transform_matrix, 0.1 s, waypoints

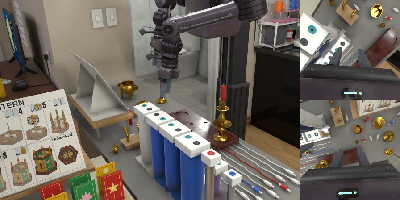R 372 76 347, 17 0 -99, 0 -100 0, 38. L 408 251 272, 12 -12 -99, -71 -71 0, 44. Base. Camera 846 1312 733, -30 -87 -39, -94 35 -5
right matrix: 0.985 0.000 0.171 0.372 -0.001 -1.000 0.004 0.076 0.171 -0.004 -0.985 0.347; gripper: 0.038
left matrix: 0.697 -0.707 0.119 0.408 -0.696 -0.707 -0.123 0.251 0.171 0.003 -0.985 0.272; gripper: 0.044
base: 0.000 0.000 0.000

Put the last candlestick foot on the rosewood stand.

right matrix: 0.984 -0.010 0.177 0.371 -0.010 -1.000 -0.002 0.077 0.177 0.001 -0.984 0.347
left matrix: 0.693 -0.711 0.115 0.407 -0.701 -0.703 -0.123 0.251 0.169 0.004 -0.986 0.271
base: 0.001 0.000 -0.146
